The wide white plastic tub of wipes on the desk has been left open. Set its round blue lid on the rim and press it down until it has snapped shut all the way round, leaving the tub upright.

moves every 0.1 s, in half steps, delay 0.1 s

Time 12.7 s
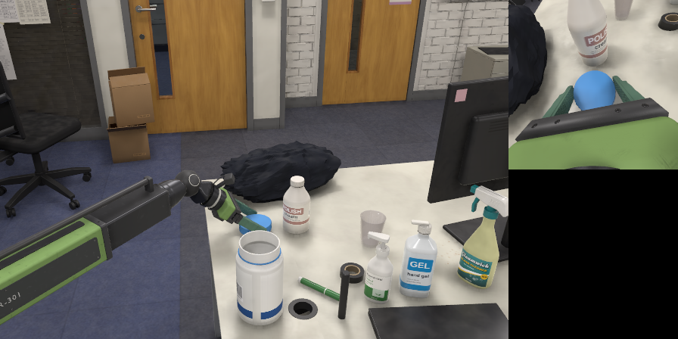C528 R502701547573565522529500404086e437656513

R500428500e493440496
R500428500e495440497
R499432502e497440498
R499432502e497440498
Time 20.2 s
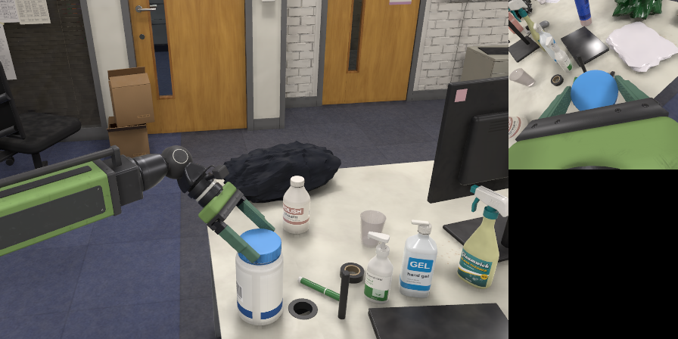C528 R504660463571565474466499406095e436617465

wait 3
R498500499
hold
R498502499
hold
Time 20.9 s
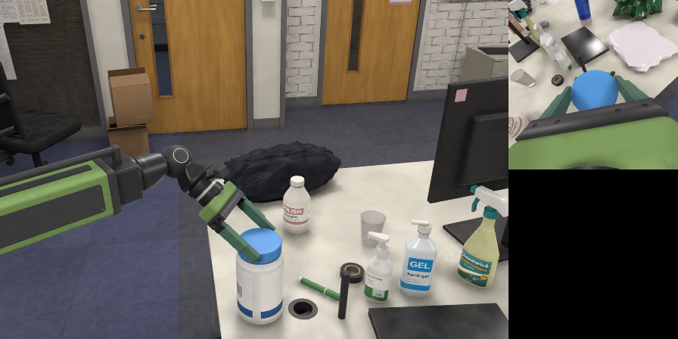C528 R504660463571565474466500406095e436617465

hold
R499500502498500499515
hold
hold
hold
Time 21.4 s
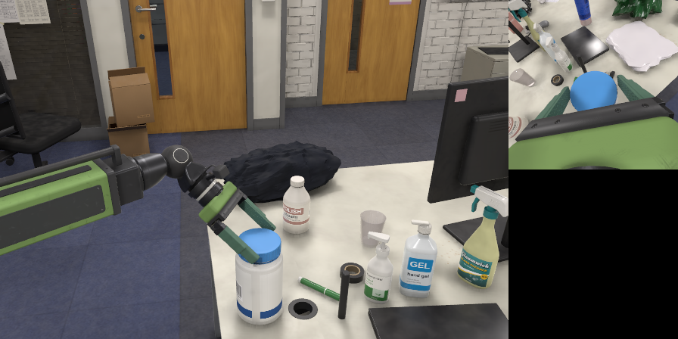C528 R504660463572565474466499406110e436617465

hold
R491496507501500498500
R478492517499500497500
R455486533497500493500
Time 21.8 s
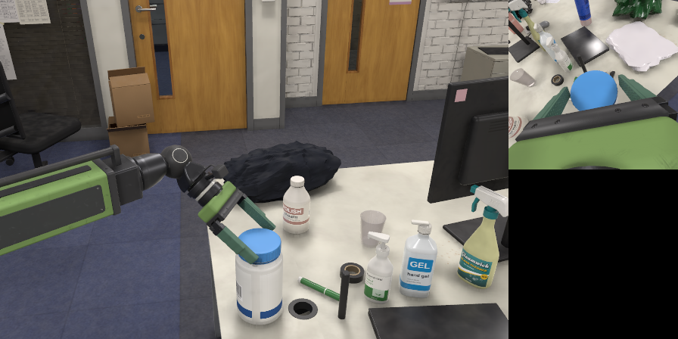C528 R503660464572564474466499406110e436617465

R431478550494500490500
R412472562495500485500
R403466566494500483500
R410466558496500484500
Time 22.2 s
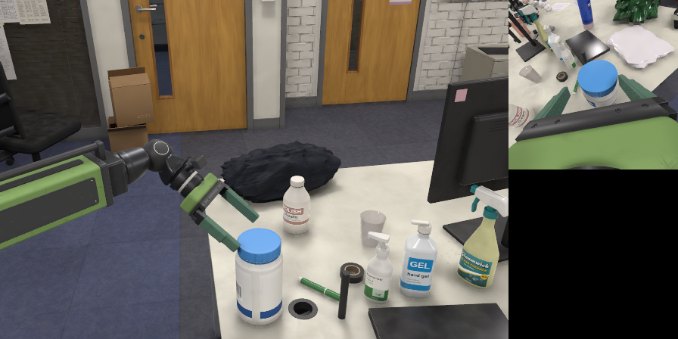C528 R490656473576558472466499406110e422617474

R425470548497500486500
R450478533499500490500
R473488519499500495500
hold
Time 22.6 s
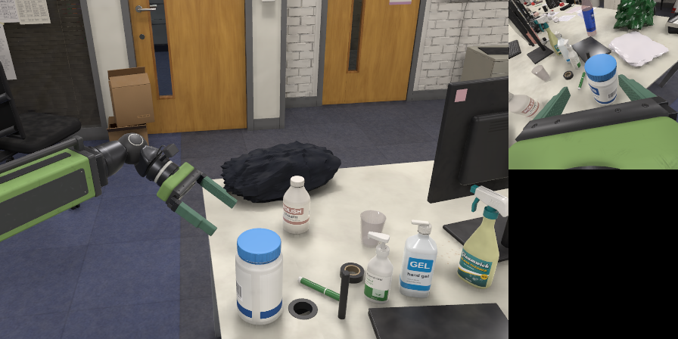C528 R481652479580553471466500406110e413617479

hold
hold
hold
hold
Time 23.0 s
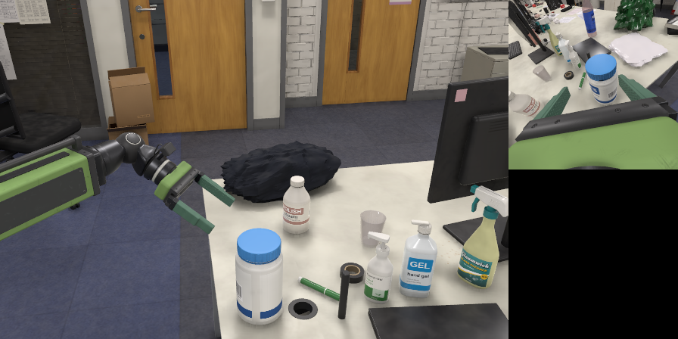C528 R480652480580552471466500406110e411617479

hold
hold
hold
hold
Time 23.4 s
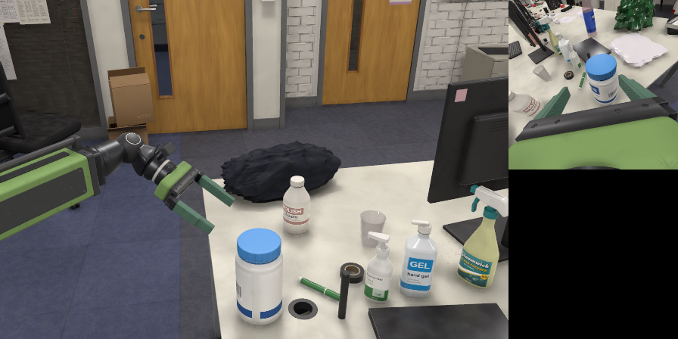C528 R480652480580552471466500406110e411617479

hold
hold
hold
hold
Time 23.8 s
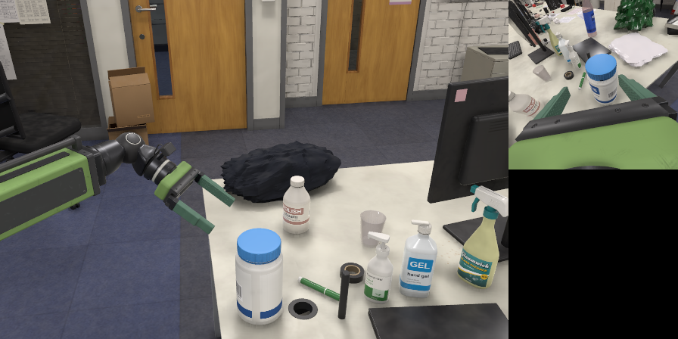C528 R480652480580552471466500406110e411617479

done
